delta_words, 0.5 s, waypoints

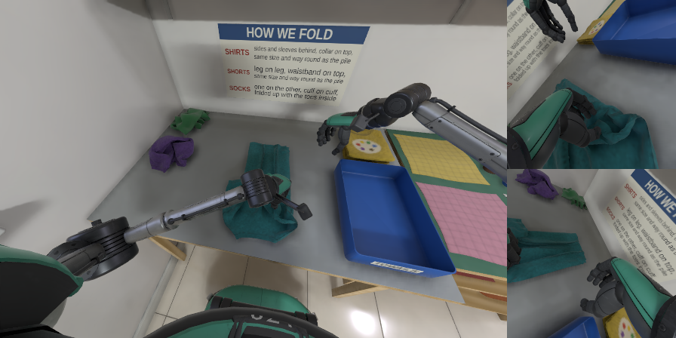R 232 365 402, 1 100 1, -52 -1 85, 36, tips 15 22 125, 22 72 126, 4 72 126, -13 73 121, -28 75 109. L 72 480 273, 1 100 1, -55 1 -84, 24, tips 15 -27 124, 21 -66 125, 4 -66 125, -13 -67 121, -27 -69 109. Base. Head 9 43. Camera 522, -1 76 65, 100 2 0

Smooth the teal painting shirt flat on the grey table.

R close 1t500500500i500500500m500500500l500500500 L down 19 near 1 tipaway 0 close 1t500500500i500500500m500500500r500499500l500500500 B500500500 E499500
